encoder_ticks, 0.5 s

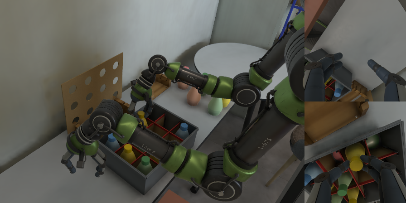R joints -16 15 89 -152 76 -44, 568 -28 140, -3 -1 -100, -49 -87 2, 20, tips 0 -19 145, 12 20 146, -12 18 147. L joints 11 9 105 -12 -75 -163, 559 340 186, 0 0 -100, 87 49 0, 60, tips 0 39 146, 12 -38 147, -12 -38 146. Torso joints 676. Base. Camera 170 751 898, 32 -72 -62, -88 -47 8
1865,2220,3056,317,2915,1543,20,0,-19,145,12,20,146,-12,18,147,2179,2146,3241,1917,1193,190,60,0,39,146,12,-38,147,-12,-38,146,676,0,0,2048

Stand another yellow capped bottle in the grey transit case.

1866,2215,3034,321,2888,1529,24,0,-21,145,12,22,146,-12,20,147,2179,2146,3241,1917,1193,190,60,0,39,146,12,-38,147,-12,-38,147,676,0,0,2048
